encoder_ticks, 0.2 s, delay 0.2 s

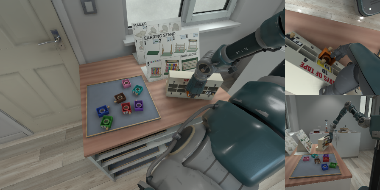R joints 21 132 -74 116 -83 25 52, 212 -625 954, 45 -68 -58, -32 48 -81, 78, tips 15 2 126, 24 95 126, 6 95 126, -10 40 64, -21 39 58. Torso joints 701. Base. Head -50 48. Camera 102 -66 1421, 43 -51 -74, -77 -64 0
2289,3546,1202,3367,1100,2333,2645,78,15,2,126,24,95,126,6,95,126,-10,40,64,-21,39,58,701,0,0,2048,1480,2591

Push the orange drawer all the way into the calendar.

2244,3538,1199,3380,1035,2284,2722,82,14,-3,124,24,95,126,6,95,125,-10,40,66,-21,39,60,701,0,0,2048,1480,2591
